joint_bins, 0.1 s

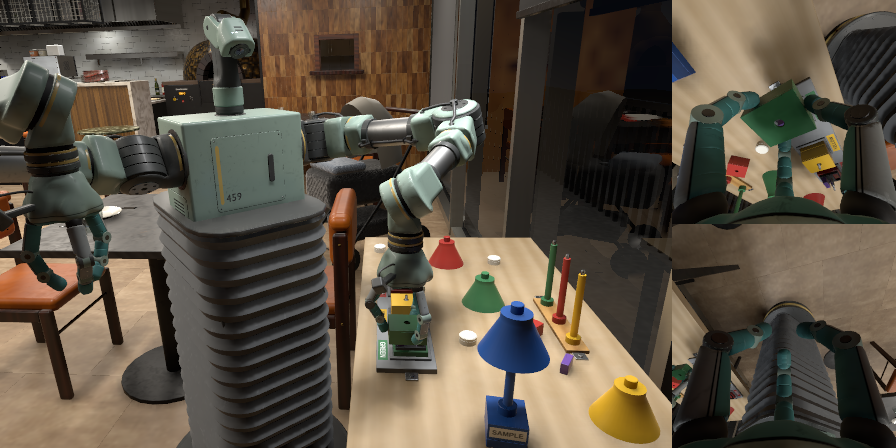R joints 126 74 -102 120 -118 131 -7, 354 -380 289, 0 0 -100, -99 -13 0, 33, tips 0 -25 147, 21 13 147, -21 12 147. L joints 101 24 -111 99 -108 85 -82, 496 93 109, 0 0 -100, -64 -77 0, 60, tips 0 34 146, 34 -20 147, -35 -19 148. Torso joints 332. Base. Camera 1052 -424 559, -78 53 -32, 57 82 -3

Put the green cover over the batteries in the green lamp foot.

128 128 128 128 128 128 128 60 128 128 128 128 128 128 128 128 128 129 135 126 138 125 127 130 80 128 127 128 126 129 127 131 129 127 128 128 128 128
